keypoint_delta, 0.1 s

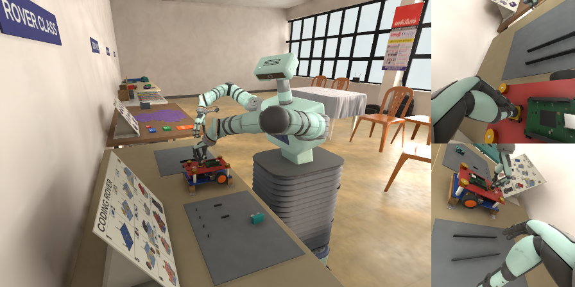R -94 406 1241, -1 100 0, -42 0 -91, 81, tips 13 -11 103, 20 89 104, 5 90 106. L -76 446 954, -1 100 0, 92 0 -40, 0, tips 13 -36 104, 20 -40 105, 7 -41 104. Base. Camera 560, 0 35 94, 100 1 0

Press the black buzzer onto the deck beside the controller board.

R499501500500499500500500500t500500500i500500500m500499500 L499509500500500501500500501t501487495i498504497m498505497 B500500500
